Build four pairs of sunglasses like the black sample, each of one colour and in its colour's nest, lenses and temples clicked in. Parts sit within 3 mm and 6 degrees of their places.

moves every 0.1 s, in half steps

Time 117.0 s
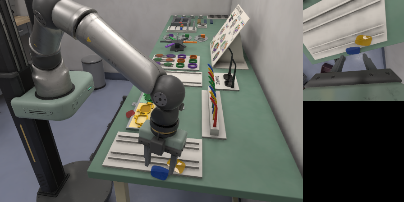C531 R501620364491600500592508461058e437524409

R498510501
R496520502
R496526500
R497528499
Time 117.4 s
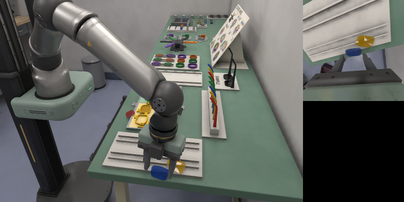C531 R501624364491600500592508461058e438525408

R497522499
R500512500
R500506500
R500502500
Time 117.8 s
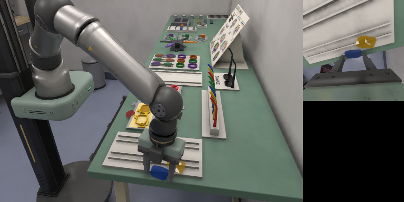C531 R500627364491600500592508461058e438526407

hold
hold
R500500500500500500489
hold
hold
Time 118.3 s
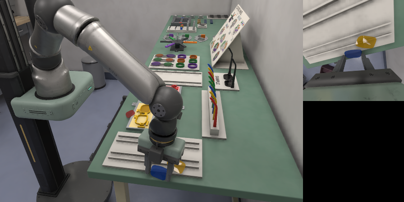C531 R500627364491600500592508461049e438526407

hold
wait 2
R500488500
R501474506500502500500
R502462528499514503500
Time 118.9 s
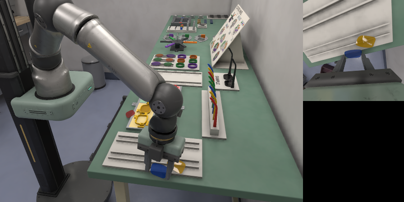C531 R500625364491600500592508461049e438525408

R505460553499526507500e503466530
R507474581498538510500
R510490597494546511500
R509498606492550512500
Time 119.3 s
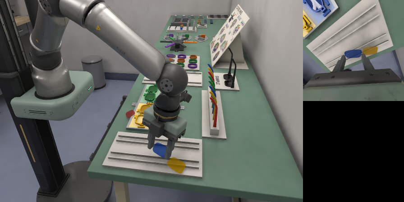C531 R502618381485599501576512437049e441517417

R509500606494552511500
R509500606492550512500
R509500606491550513500
R509498606491550513500
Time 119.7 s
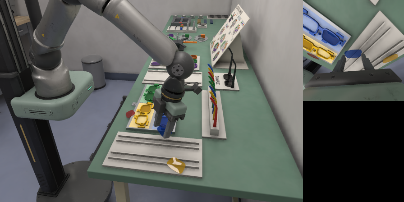C531 R504618405476597502545513412049e447512430

R508500604491550513500
R509500606488550512500
R508498604486548513500
R508498598488544512500
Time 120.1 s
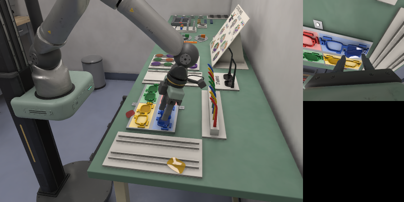C531 R506618426469595504512508401049e453510443

R509500586489540510500
R504500562491530509500
R502500539494518505500
R503500516
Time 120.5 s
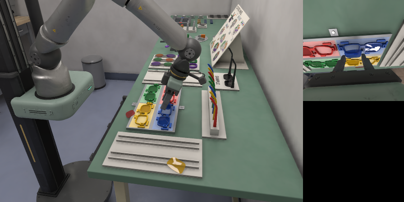C531 R508618443463593505484499401049e457510450

Re498504492
R500500500503500501500
hold
R500500500500500500500
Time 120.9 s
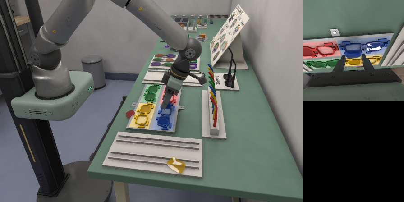C531 R508618444463593506484500401049e457511449

R500502500
R502508499
R504516498
R501518497
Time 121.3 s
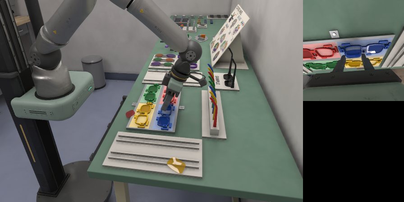C531 R508620443463593506484499401049e458512449

R497518499
R496516500
R496510502
R498504501
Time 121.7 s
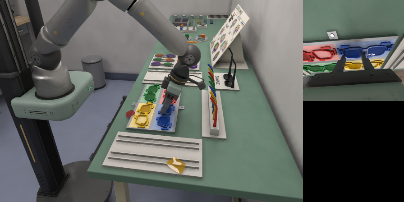C531 R507623444463593506484499401049e458513449

R500502500500500500505
hold
hold
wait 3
R500496500
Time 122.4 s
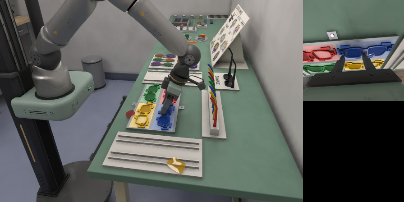C531 R507623443463593506484499401054e459513449

R500494500
R502496499498500492500
R506502499497500479500
R508504498494500463500
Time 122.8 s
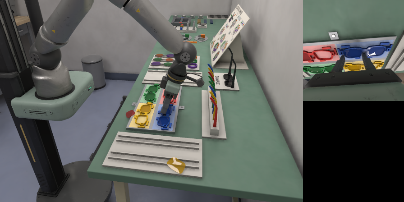C531 R508623443474596504484499401054e456510449

R513504499493502452464
R511500499495502460500
R508500498496502473500
R504504500
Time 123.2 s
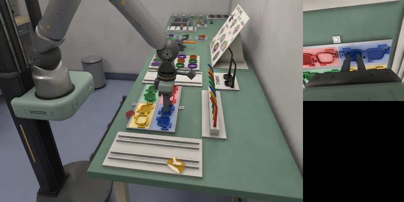C531 R510624443499600500482500402018e447502451

R500508500
R500514500500500500500
R500514500
R498518501500500500500
